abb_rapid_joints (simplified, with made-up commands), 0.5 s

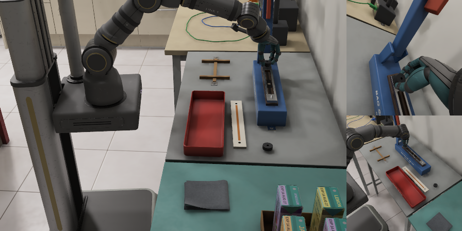R joints 3 35 -2 74 31 44 -51, 625 31 91, 0 0 -100, 86 50 0, 22, tips 12 21 105, 18 57 106, 3 55 105. Torso joints 449. Base. Camera 307 -1333 729, -1 85 -52, 100 -1 -4
MoveAbsJ [2.8,34.6,-1.8,74.0,30.8,43.8,-51.4], v10, fine, tool0;
g_MoveTo 22.0;
Set_thumb [12.2,21.4,104.9];
Set_index [18.1,56.9,105.9];
Set_middle [2.8,55.0,105.0];
Set_torso [449.5];
Set_base [0.0,0.0,0.0];

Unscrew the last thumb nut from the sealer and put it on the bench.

MoveAbsJ [-35.3,37.3,-40.5,79.1,6.7,38.4,29.1], v400, fine, tool0;
g_MoveTo 33.0;
Set_thumb [13.0,19.5,104.9];
Set_index [18.2,59.9,105.9];
Set_middle [2.8,61.5,105.2];
Set_base [-0.1,-0.1,0.0];
